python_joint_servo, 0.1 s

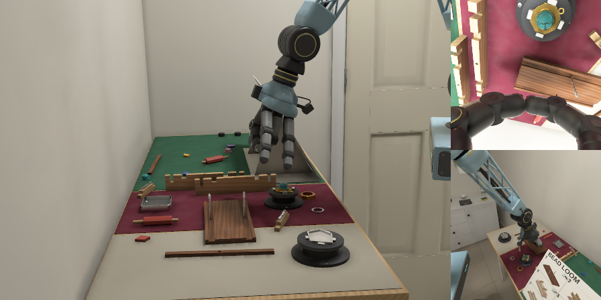R joints -16 15 10 130 -11 14 -91, 582 239 142, 34 16 -93, -57 82 -7, 0, tips 0 -12 158, 30 123 159, 0 7 160, -30 121 159. Torso joints 488. Base. Camera 225 1454 468, 33 -91 -25, -94 -33 -4
arm.servo_j([-0.277, 0.254, 0.168, 2.271, -0.187, 0.236, -1.583])
arm.gripper.move(0.000)
arm.move_thumb(0.000, -0.012, 0.158)
arm.move_index(0.030, 0.123, 0.159)
arm.move_middle(0.000, 0.007, 0.160)
arm.move_ring(-0.030, 0.121, 0.159)
torso.move(0.488)
base.move(0.000, 0.000, 0.000)

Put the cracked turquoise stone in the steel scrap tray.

arm.servo_j([-0.284, 0.255, 0.163, 2.271, -0.189, 0.240, -1.575])
arm.move_thumb(0.000, -0.013, 0.157)
arm.move_index(0.030, 0.117, 0.163)
arm.move_middle(0.000, 0.006, 0.159)
arm.move_ring(-0.030, 0.118, 0.162)
